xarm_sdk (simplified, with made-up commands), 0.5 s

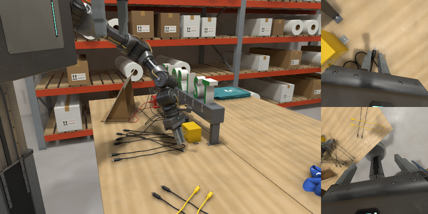R 380 -76 534, 0 0 -100, 0 -100 0, 110. L 478 378 51, 33 -14 -93, -38 -92 0, 19. Base. Camera 580 -557 530, -19 93 -32, 98 20 -1
right.set_servo_cartesian([379.5, -76.2, 533.8, 180.0, 0.0, 0.0])
right.set_gripper_position(850)
left.set_servo_cartesian([478.5, 377.9, 51.4, 179.9, -21.2, -22.5])
left.set_gripper_position(146)
base.move(0.0, 0.0, 0.0)

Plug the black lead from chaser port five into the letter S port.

right.set_servo_cartesian([379.7, -76.4, 533.7, 180.0, 0.0, 0.0])
left.set_servo_cartesian([478.4, 377.3, 17.8, 179.9, -21.1, -20.1])
